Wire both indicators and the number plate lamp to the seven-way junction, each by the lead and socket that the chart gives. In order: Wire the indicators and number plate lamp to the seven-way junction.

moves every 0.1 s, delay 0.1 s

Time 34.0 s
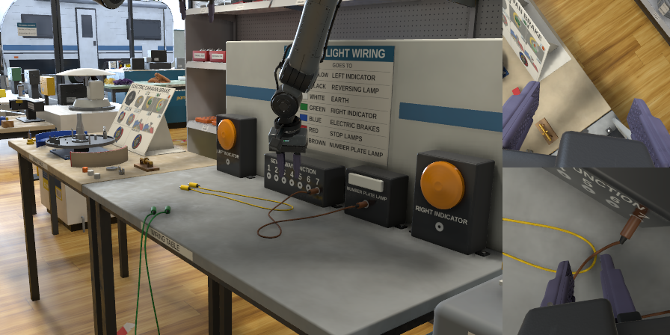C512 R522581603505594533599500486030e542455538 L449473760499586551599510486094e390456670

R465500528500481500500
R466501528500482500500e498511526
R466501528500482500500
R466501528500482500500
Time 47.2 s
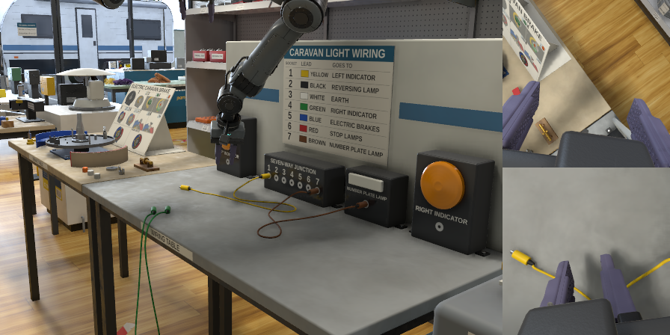C512 R478582643486589543598505521031e531474569 L449473760499586551599510486094e390456670

R484503498503482501500e499497508
R485504498502482500500
R484504500502482500500
R484504498502482500500
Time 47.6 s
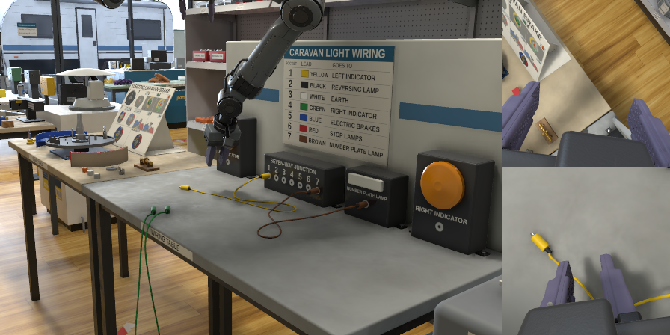C512 R472583643475588541589505545031e530474572 L449473760499586551599510486094e390456670

R485504498503481500500
R485504498503481500500
R484505498502482500500
R483506499502482500500
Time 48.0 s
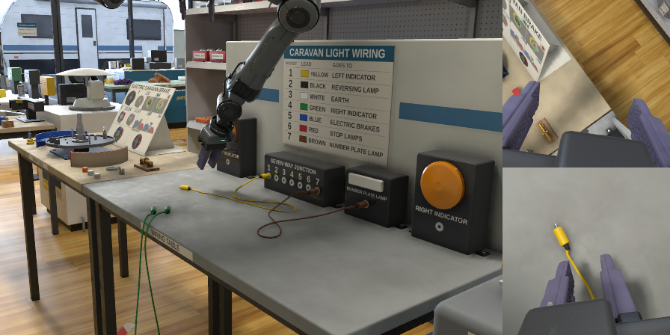C512 R465585642464586536573502569031e528474576 L449473760499586551599510486094e390456670

R484508499502483500500
R486510500502486501500e491503516
R490510500501491501500
R494508501500496500500
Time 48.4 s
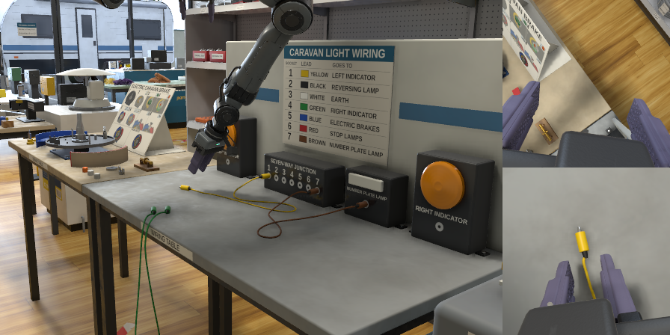C512 R457590641454585527552500586031e523476584 L449473760499586551599510486094e390456670

R496505501
hold
hold
hold
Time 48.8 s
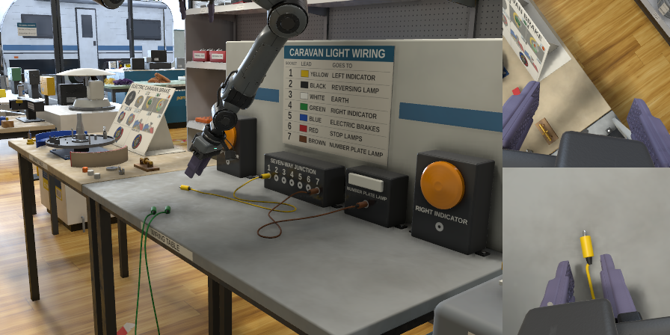C512 R456591642454585526550500587031e522477584 L449473760499586551599510486094e390456670

R497506502
R494512503
R492515504
R493516505
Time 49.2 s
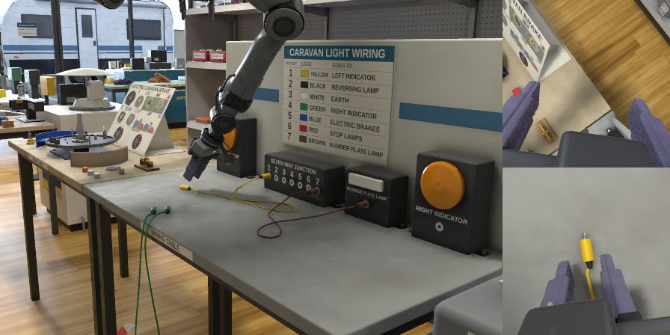C512 R454595642454585526550500587031e520479585 L449473760499586551598510486094e390456670

R492515506
R492513504
R495510503
R497508502
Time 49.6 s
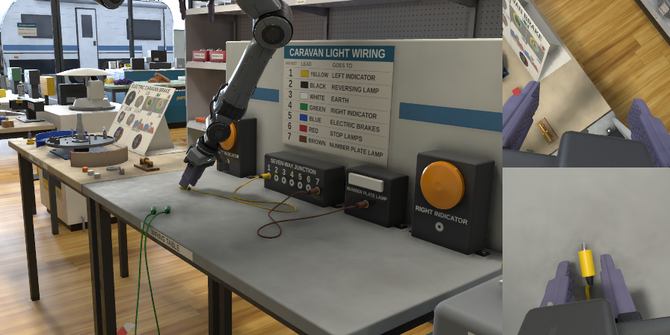C512 R450602645454585526550500586031e512484588 L449473760499586551598510486094e390456670

R498505502
R499503501
hold
hold
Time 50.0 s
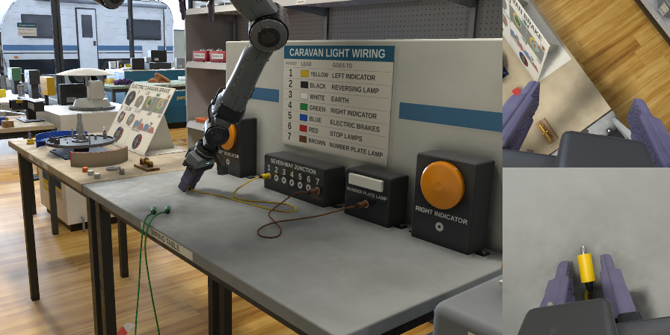C512 R450603645454585526550500586031e511485588 L449473760499586551599510486094e390456670

R500500500500500500470
hold
hold
hold
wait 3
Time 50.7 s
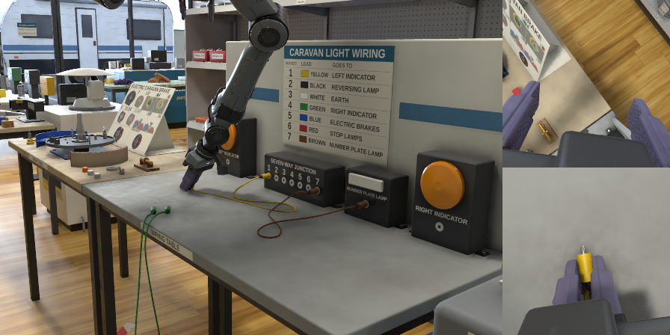C512 R450603645454585526550500586014e511485588 L449473760499586551599510486094e390456670

hold
R500487500500501500500
R500474501500502500500
R504471507500508502500e518486494
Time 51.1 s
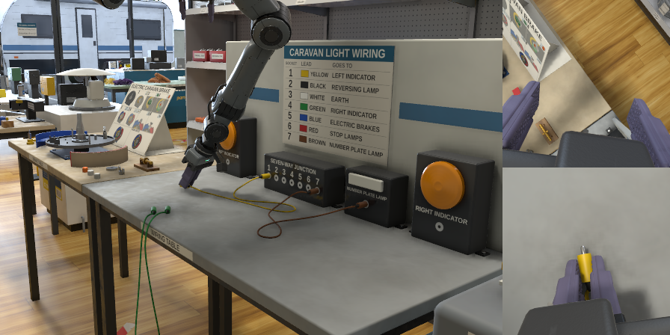C512 R450597645455585527552500586014e515482587 L449473759499586551599510486094e390456670

R505475512500515505500e515491491
R506482514500518506500
R506489514500518506500
R506493515500518505500
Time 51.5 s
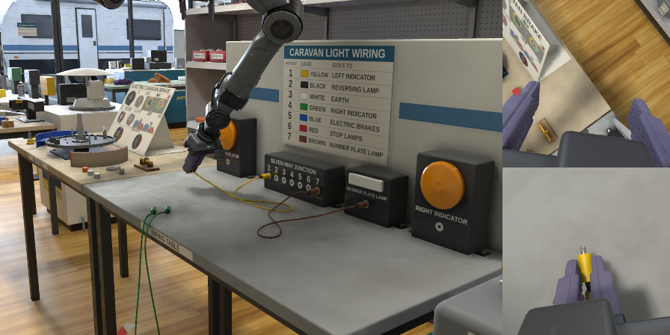C512 R452589651456581538571505570014e520481583 L449473759499586551599510486094e390456670

R506494514500518505500
R507493514500518506500
R507494513500518506500
R507494514501518505500
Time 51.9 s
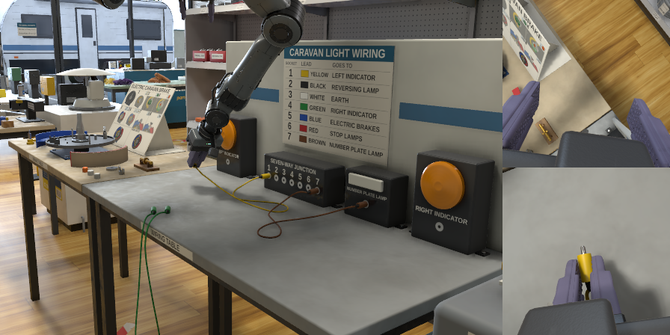C512 R455586657461579548585512551014e520483579 L449473759499586551599510486094e390456670

R507495514500518505500
R507495513500518505500e497504496
R508494514500518505500
R507495513500518505500
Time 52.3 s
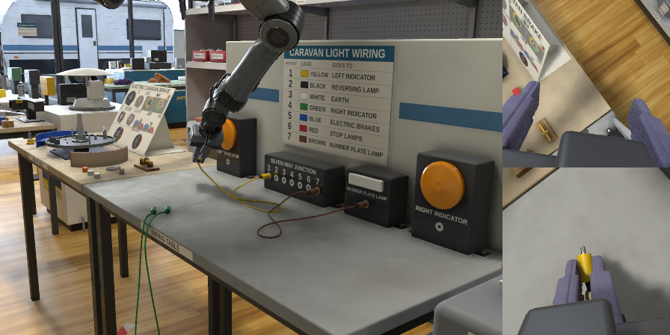C512 R458584663470576558595519525014e519485576 L449473760499586551599510486094e390456670

R507497513500518505500
R507496513500518505500
R508496513500518506500
R508497513500518506500
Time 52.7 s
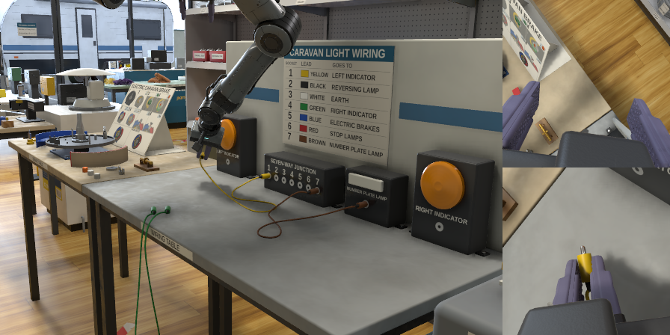C512 R461582669480574564596527498014e516488574 L449473760499586551599510486094e390456670

R508498512500518505500
R507498513500518505500e490507502
R507498513500518505500e490506504
R509498513500518505500
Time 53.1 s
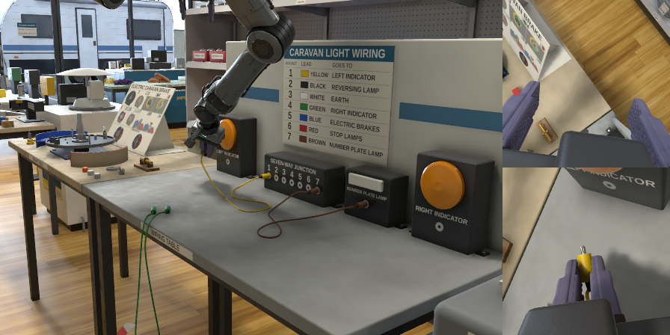C512 R464581675493573568589535472014e512492574 L449473759499586551599510486094e390456670

R508499511500518505500
R508499511500518505500
R507499512500518505500
R508499513500518505500
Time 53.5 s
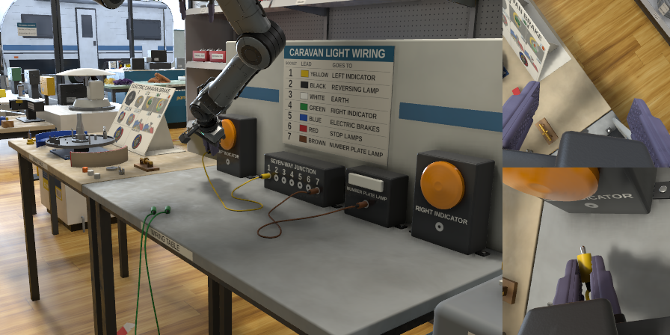C512 R468581681507574567573542446014e504497575 L449473759499586551599510486094e390456670

R509500512500517505500
R511501512500515504500e489503509
R511501511500512503500e491501510
R510500510500507502500
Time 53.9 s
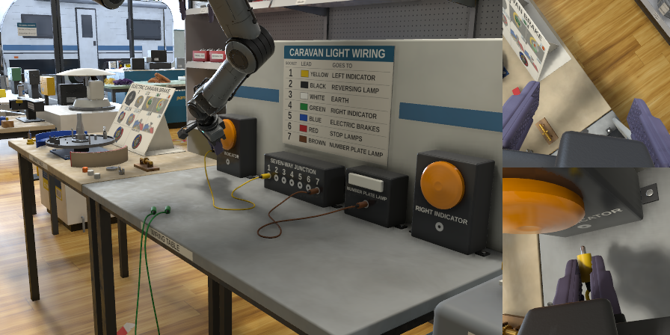C512 R473581686518574564555547431014e499498579 L449473760499586551599510486094e390456670

R506501506
R504501502
hold
hold
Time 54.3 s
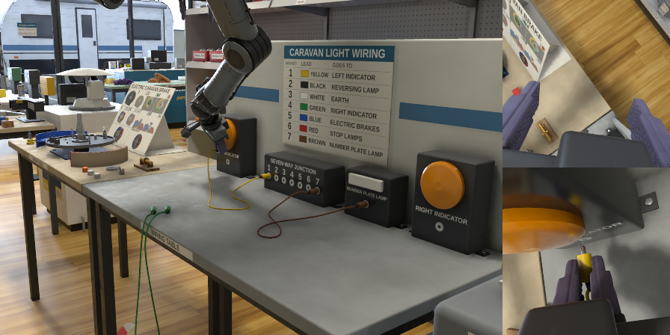C512 R475581688519575564554547430014e498498580 L449473760499586551599510486094e390456670

hold
R498506503
R496513506
R494518509
R494520509
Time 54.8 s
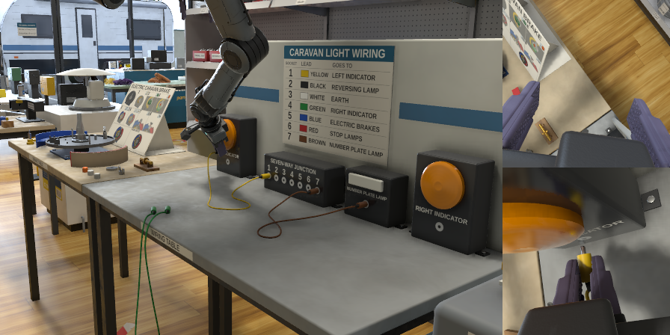C512 R474585689518575564554547430014e493499583 L449473760499586551599510486094e390456670

R496519510
R499517511
R502510509
R503504505
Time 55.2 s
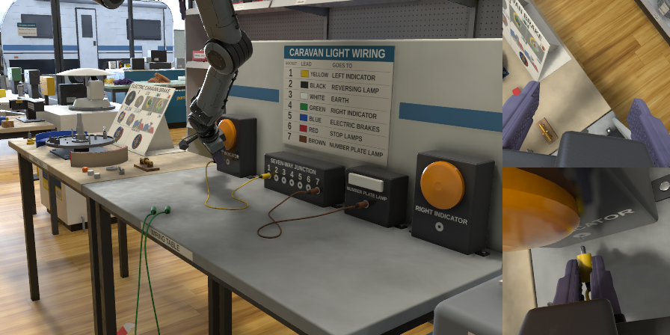C512 R472593694518575564554547430014e484499589 L449473760499586551598510486094e390456670

R503501502
R503500502
R503500502
R504500502
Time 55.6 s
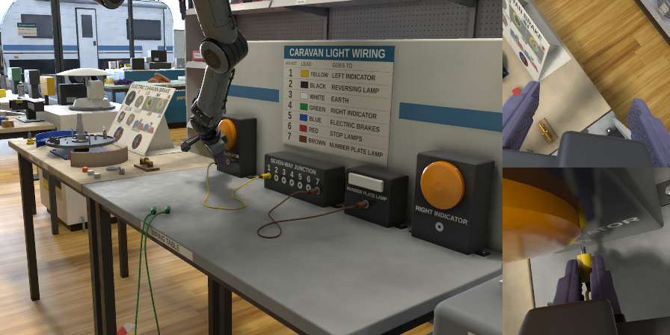C512 R474594695518575564554547430014e483499591 L449473760499586551598510486094e390456670

R505499503
R505499504
R507498505
R508498505
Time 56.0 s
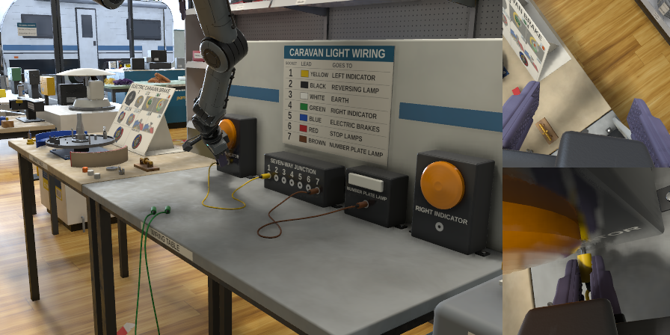C512 R475594696518575564554547430014e483498591 L448473759499586551598510486094e390456670

R510498507
R512498508
R513498509
R514498510
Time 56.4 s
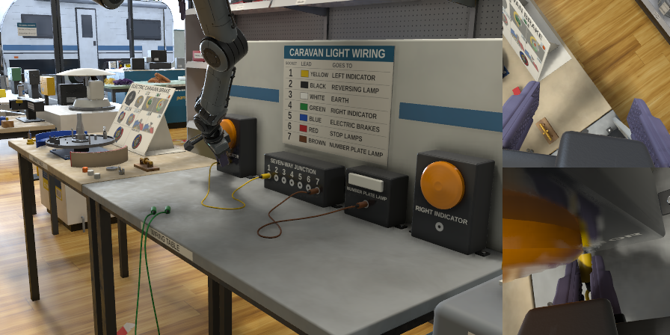C512 R476594697517575563554547430014e483497592 L448473759499586551598510486094e390456670

R512497508
R511497507
R508498505
R505498502
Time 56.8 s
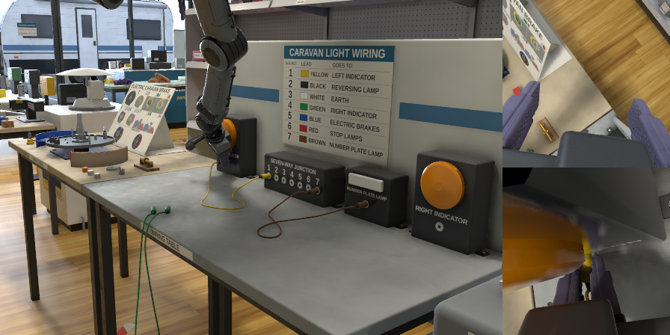C512 R476594697517576563554547430014e484497592 L448473759499586551598510486094e390456670

R501499500
R498499499501501499500e500500500
R497500498
hold
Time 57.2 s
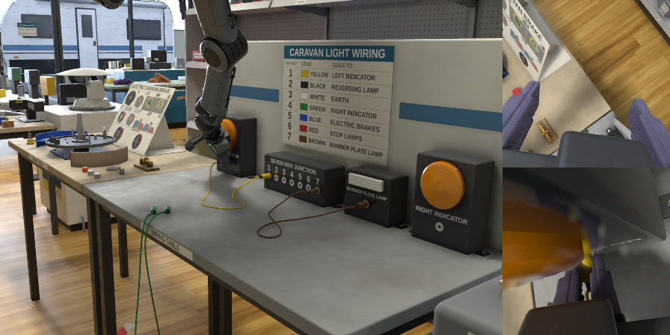C512 R476594697518575564553547430014e483498592 L449473760499586551599510486094e390456670

hold
R498500498500500500517
hold
hold
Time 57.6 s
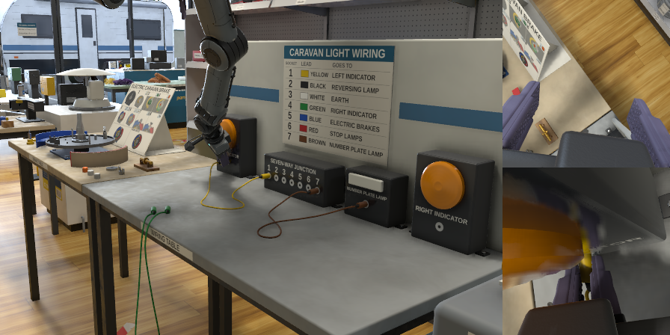C512 R476594697518575564553547430021e483498592 L449473760499586551599510486094e390456670

R498500498
hold
hold
R498495496
R495487488
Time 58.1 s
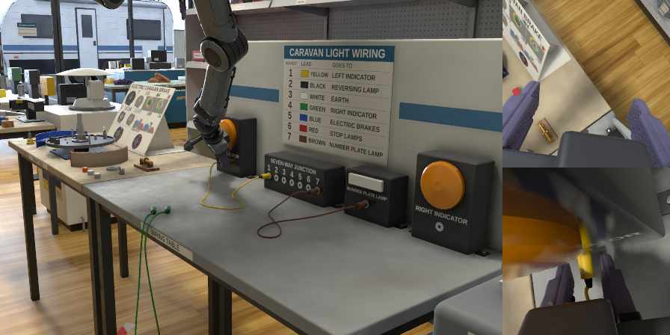C512 R475594697518575564553547430031e483498592 L449473760499586551598510486094e390456670

R492483475499498499500
R487482463498494498500e535502466
R485485454496490497500e536498465
R486490450495487495500e532495467
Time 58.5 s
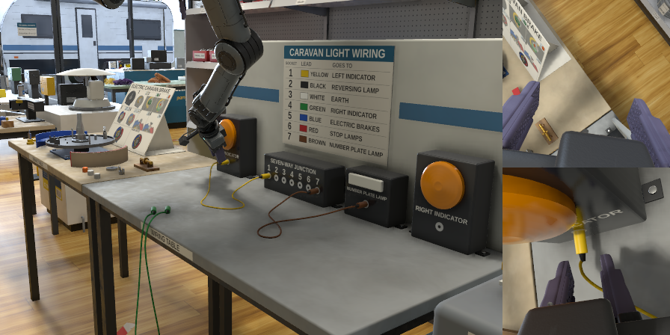C512 R471586684516576563559544432031e499499577 L449473760499586551598510486094e390456670

R486494449494485495500e528493470
R485496448494485495500e526492473
R485497448494485495500e524491475
R486498447494485495500e521490477
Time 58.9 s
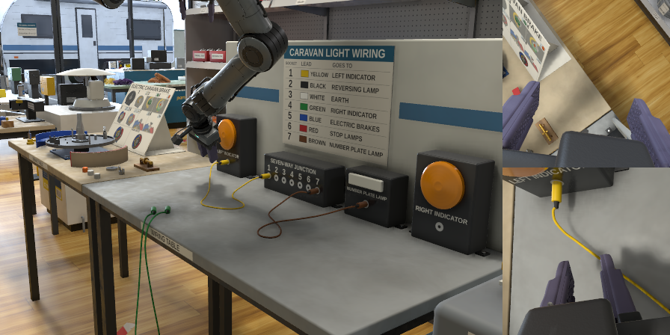C512 R465583661509580559576533444031e511495564 L449473760499586551599510486094e390456670

R486498448494485495500e519489480
R486499448494485495500e516489482
R486500448494485495500e513490483
R486502447494485495500e511491485
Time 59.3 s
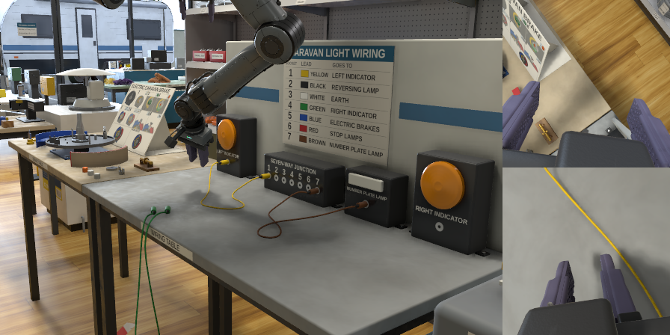C512 R459582637502585553589522460031e519490556 L449473760499586551599510486094e390456670

R486503448494485495500e509493487
R487503448494485494500e507494488
R487504448494485494496e505495490
R486506448494485495500e503497491
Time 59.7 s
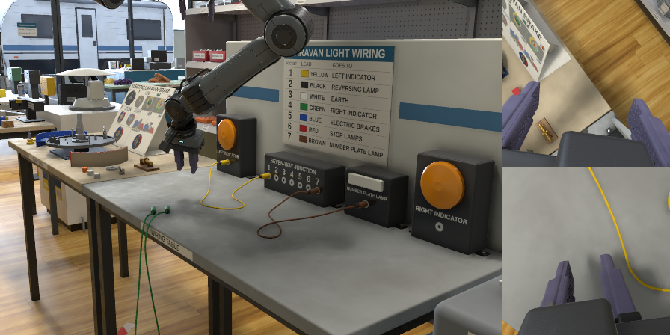C512 R454583613499589545597511481031e522488551 L449473760499586551599510486094e390456670

R487506448493485495500e502499492
R487506448493485495500e500500493
R489508455495487495500e497503495
R490511465496490496500e494505498
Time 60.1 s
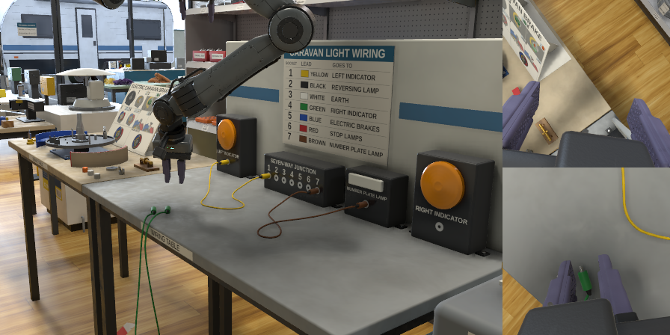C512 R449585593496593537600504500027e523487548 L449473760499586551599510486094e390456670

R493512478497493498500
R497510492
R500507499
hold
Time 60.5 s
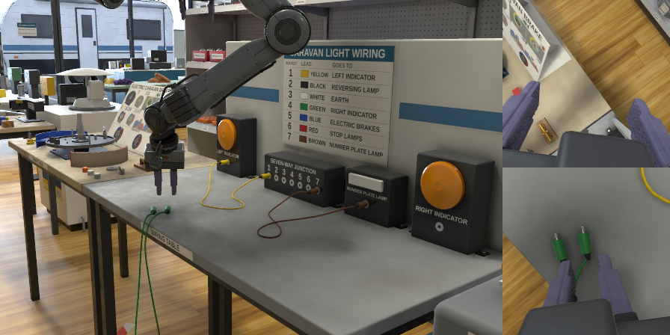C512 R446590582496594533599500511027e520489547 L449473760499586551599510486094e390456670

hold
hold
R500506503
R500513505
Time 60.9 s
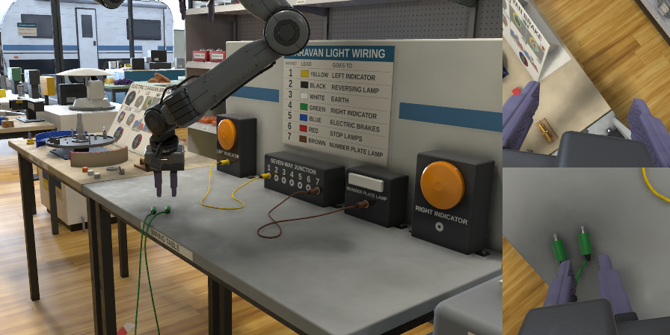C512 R446591583496595532599500511027e520489547 L449473759499586551599510486094e390456670

R499517507
R499518507
R499516506
R500514505
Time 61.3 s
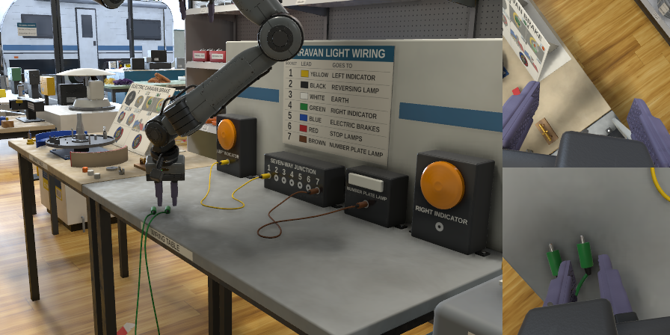C512 R446599586496595532599500511027e517492548 L449473760499586551599510486094e390456670

R500511504
R500508503
R500505502
R500503501e499501504
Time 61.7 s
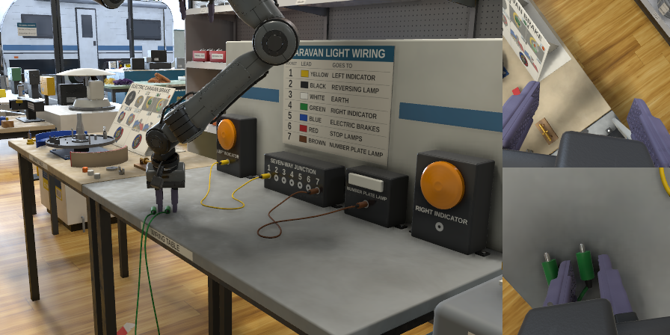C512 R446603587496595532599500511027e514494549 L449473760499586551599510486094e390456670

hold
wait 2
R500500500500500500474
hold
hold
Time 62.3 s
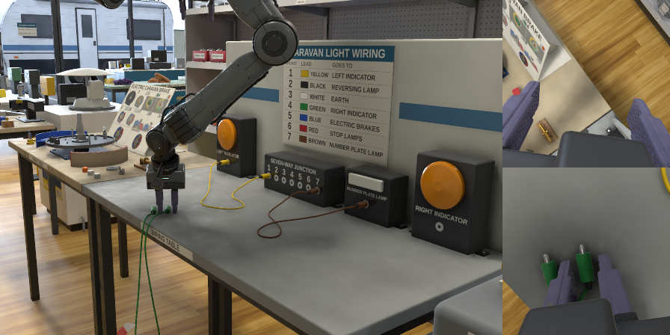C512 R446604587496595532599500511027e514494550 L449473760499586551599510486094e390456670

hold
hold
hold
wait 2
R501488500
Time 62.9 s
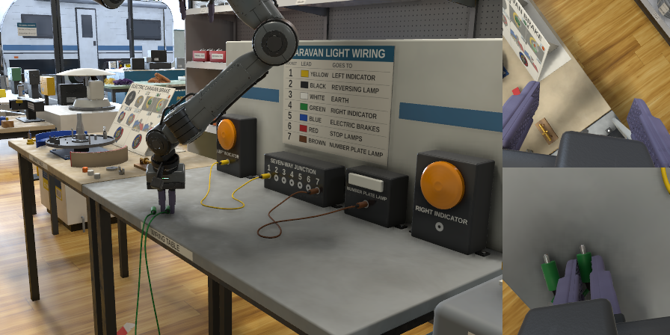C512 R446604587496595532599500511013e514494550 L449473760499586551599510486094e390456670

R503475501500501500500
R517470506500506499500
R530471513500512500500
R539477517500516500500e521479490
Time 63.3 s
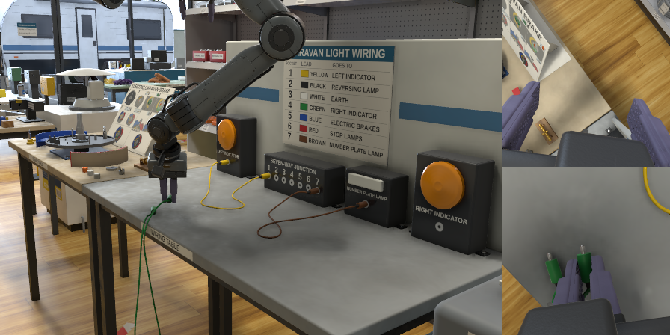C512 R450593589499595533600500505014e522488547 L448473759499586551598510486094e390456670

R544485519500518500500e518481491
R545489520500518500500e515483490
R545489519500518500500e513484490
R545490519500519500500e510485492
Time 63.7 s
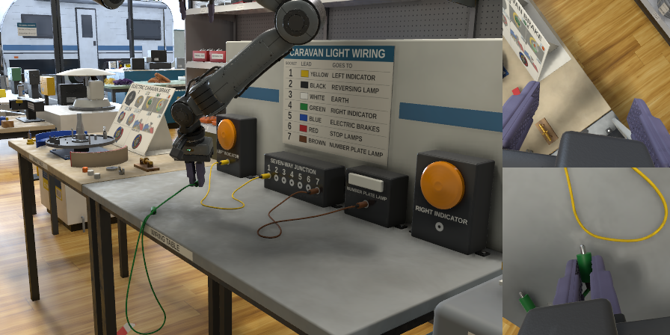C512 R470586598507595532597500477014e529480542 L449473760499586551599510486094e390456670

R545491519500519500500e508488494
R545493519500518500500e507490497
R545495518500518499500
R545495519500518499500
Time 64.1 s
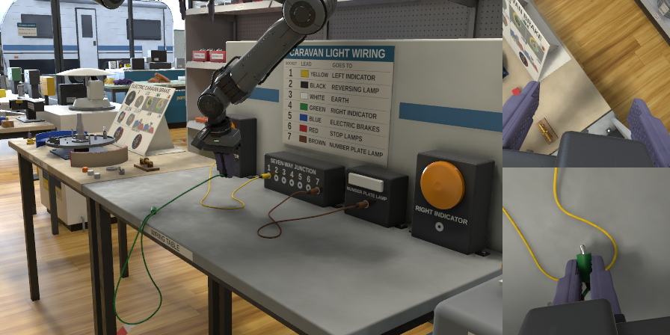C512 R490582607516594529587500451014e532475541 L449473759499586551599510486094e390456670

R545496518500518500500
R545497518500518500500
R544498518500518500500
R537499517500514500500
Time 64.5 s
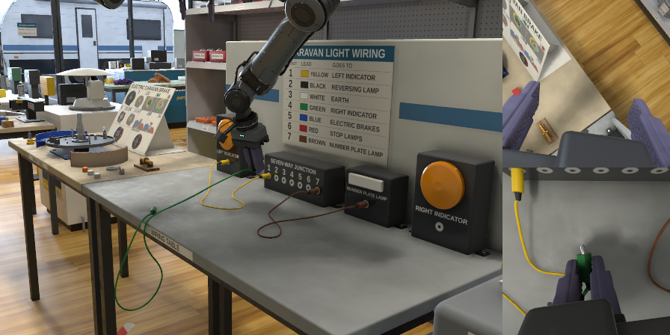C512 R510581615524594523570500429014e532475542 L449473759499586551599510486094e390456670

R530500515500509500500e501501512
R518501511500505500500
R510501506
hold
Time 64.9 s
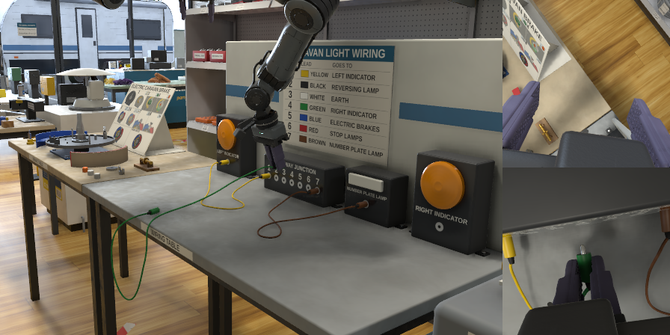C512 R521581621526594520561500420014e533476546 L449473760499586551599510486094e390456670

hold
hold
hold
R500500500
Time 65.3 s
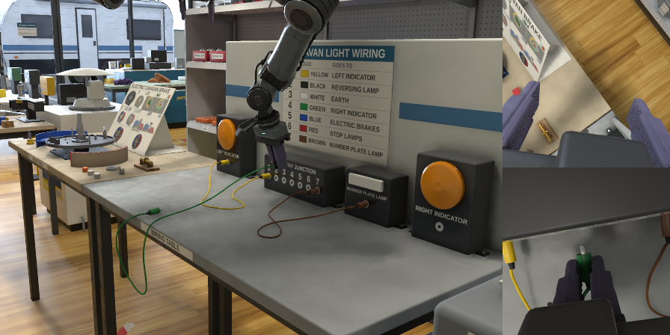C512 R521581622526594520561500420014e533476546 L449473760499586551599510486094e390456670

hold
hold
hold
R500507500
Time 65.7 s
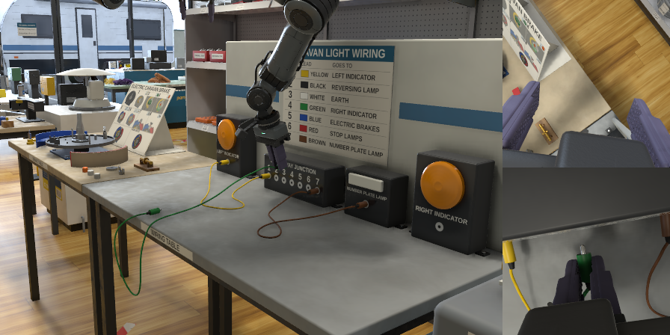C512 R521581622526594520561500420014e533476546 L449473760499586551599510486094e390456670

R500515500
R500521500
R501522501
R503520502
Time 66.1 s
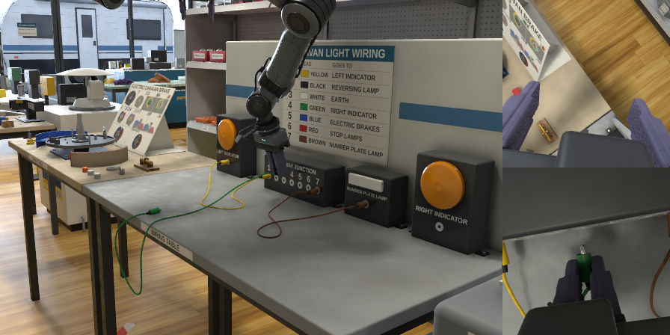C512 R521588622526594520561500420014e530479548 L449473760499586551598510486094e390456670

R504517503
R505510503
R504504503
R504500503
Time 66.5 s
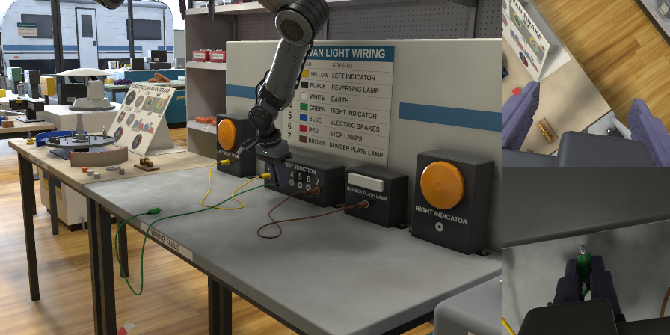C512 R523595623526594520561500421014e528482550 L449473760499586551598510486094e390456670

R503500503
R503500503
R504499503
R504499503
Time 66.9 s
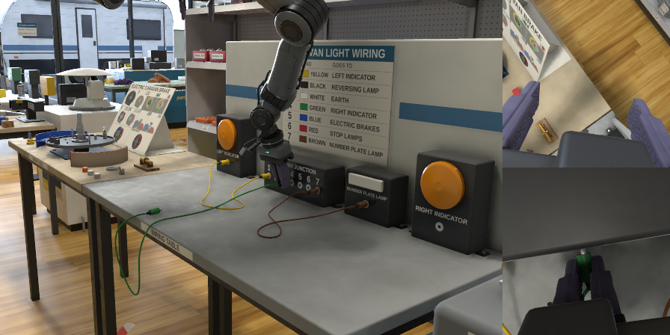C512 R524595624526594520561500421014e528482551 L449473760499586551598510486094e390456670

R505500504
R507499505
R508499506
R510499507
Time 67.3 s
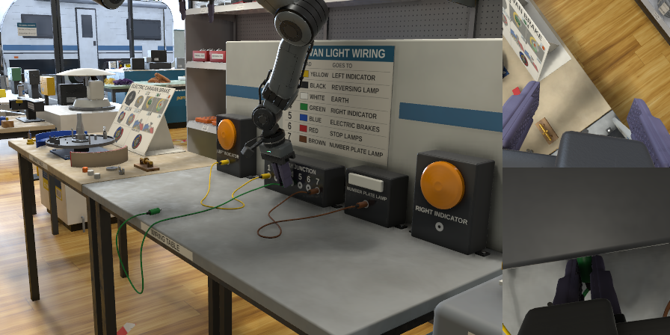C512 R525594624526595519561500421014e528482551 L448473759499586551598510486094e390456670

R511498508
R513498509501501499500
R513498510
R512498509
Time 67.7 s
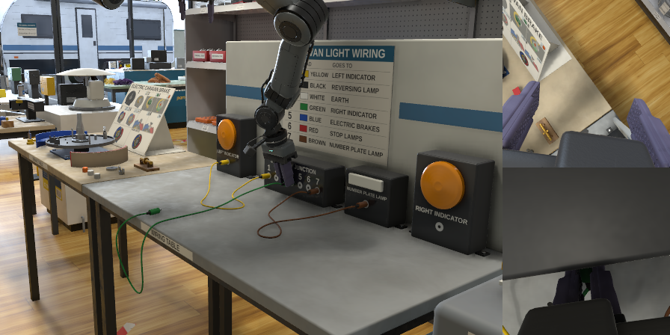C512 R526594625525595519561500421014e528482552 L448473759499586551598510486094e390456670

R511498508
R508499506e501498503
R504499503
R501500501
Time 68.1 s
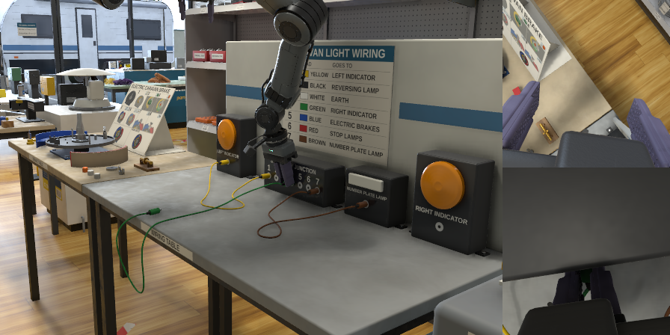C512 R526594625525595519561500420014e528481553 L448473759499586551598510486094e390456670

R498501499
R498501498
hold
hold
